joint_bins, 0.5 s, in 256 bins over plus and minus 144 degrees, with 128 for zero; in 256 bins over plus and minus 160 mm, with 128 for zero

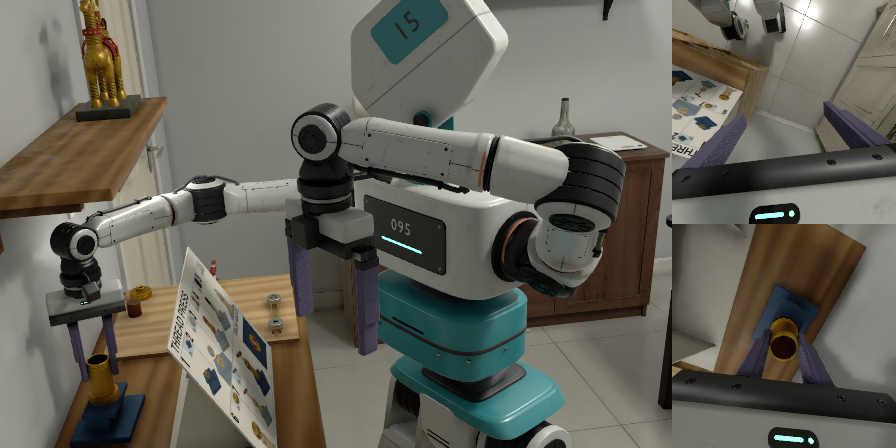R joints 89 42 -85 60 87 -93 123, 585 -361 118, 0 0 -100, 97 -26 0, 42. L joints 137 34 -107 94 -51 99 -123, 411 159 359, 0 0 -100, 0 100 0, 128. Torso joints 382. Base. Camera 892 840 810, -55 -76 -35, -80 60 -6

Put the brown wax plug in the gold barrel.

129 128 129 128 128 126 129 111 128 128 128 128 128 128 128 255 128 128 128 128
